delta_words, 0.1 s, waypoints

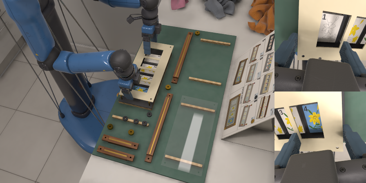R -130 985 713, 7 98 19, -32 20 -93, 86. L -50 987 939, -6 98 -18, -32 -19 -93, 86. Base. Camera 1074, -9 82 57, 99 11 0

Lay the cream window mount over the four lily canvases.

R left 11 tipaway 0 close 1 L left 12 near 5 tipnear 1 tipleft 1 close 1 B500500500
